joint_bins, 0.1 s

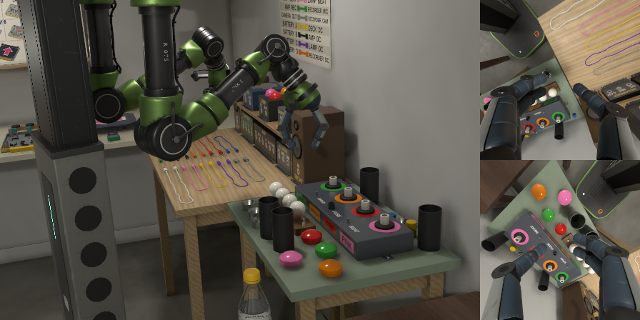R joints -8 -11 131 -31 -93 -136, 408 -231 298, 0 0 -100, -70 71 0, 40, tips 0 -29 146, 12 28 147, -12 28 147. L joints -9 -11 131 -31 -93 -136, 411 229 298, 0 0 -100, 71 71 0, 40, tips 0 29 146, 12 -28 147, -12 -28 147. Torso joints 816. Base. Camera -398 -1427 713, 44 85 -30, 88 -48 -6

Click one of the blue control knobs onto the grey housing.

127 128 128 128 128 128 82 128 128 128 128 128 128 128 128 128 128 128 128 128 128 128 82 128 128 128 128 128 128 128 128 128 128 133 126 117
